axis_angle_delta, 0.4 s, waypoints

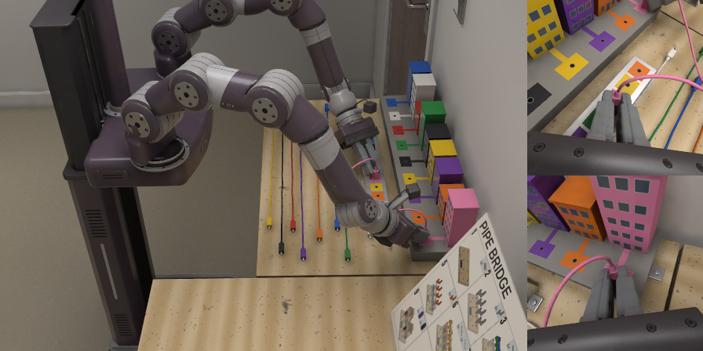R 622 -291 52, 66 39 -64, 50 -86 0, 11. L 545 -52 52, 38 -65 -65, -86 -50 0, 11. Base. Camera 364 -1375 1049, -5 79 -61, 100 3 -5

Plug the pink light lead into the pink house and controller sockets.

right position: 0.1 -0.1 -0.2; rotation: -0.37 0.93 0.03 1.2; gripper: 2.1
left position: 0.0 0.0 -0.2; rotation: 0.80 0.60 0.06 1.6; gripper: 2.6
base: 0.0 0.0 0.0
